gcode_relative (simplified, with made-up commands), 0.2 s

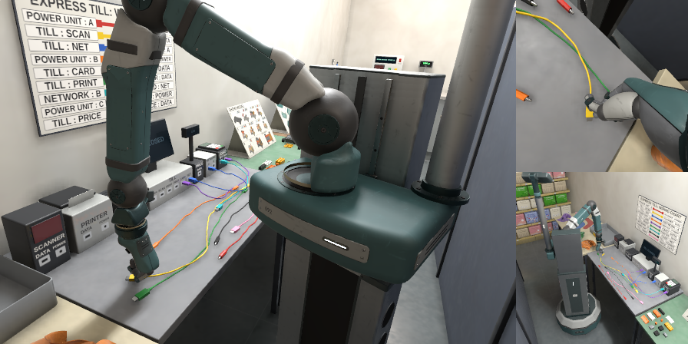R 269 -345 831, 17 -58 -80, -23 76 -61, 0, tips 52 57 110, 21 45 120, 5 37 70. Base. Camera 522 288 1343, -68 -64 -36, -70 72 5

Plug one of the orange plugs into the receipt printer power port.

G91 G1 X-9.0 Y-2.7 Z25.2
M100 (thumb) -2.3 2.4 -1.0
